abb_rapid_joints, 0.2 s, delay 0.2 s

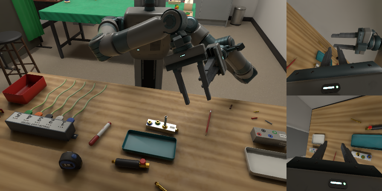R joints 96 -3 -63 66 -113 87 82, 746 177 1039, 44 35 -83, -17 -87 -46, 60. L joints 46 50 -21 133 -131 62 93, 654 217 1045, 85 -49 -18, -9 -48 88, 23. Torso joints 530. Camera 1223 17 1435, -77 -4 -63, -4 100 0
T_ROB_R: MoveAbsJ [96.0,-3.2,-62.6,66.3,-112.7,86.9,82.5], vmax, fine, tool0;
T_ROB_R: g_MoveTo 60.0;
T_ROB_L: MoveAbsJ [46.4,49.6,-20.7,132.7,-131.5,61.8,93.0], vmax, fine, tool0;
T_ROB_L: g_MoveTo 22.6;
Set_torso [530.3];

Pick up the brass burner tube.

T_ROB_R: MoveAbsJ [92.5,1.8,-65.1,62.3,-112.9,77.7,55.5], vmax, fine, tool0;
T_ROB_L: MoveAbsJ [48.9,50.7,-24.2,115.9,-101.2,48.2,67.7], vmax, fine, tool0;
